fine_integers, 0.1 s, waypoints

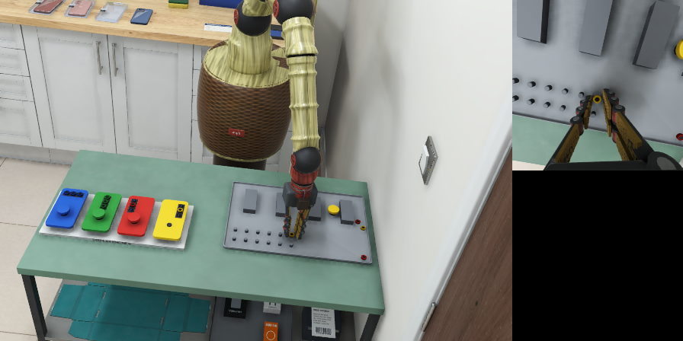R 615 253 31, 0 0 -100, -34 94 0, 22. Base. Camera 1852 208 1220, -78 -6 -62, -14 99 9
61481,25323,3106,-5358,30949,-45,2226,0,0,0

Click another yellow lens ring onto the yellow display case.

61450,25295,3107,-5356,30947,-49,2227,79,-73,0
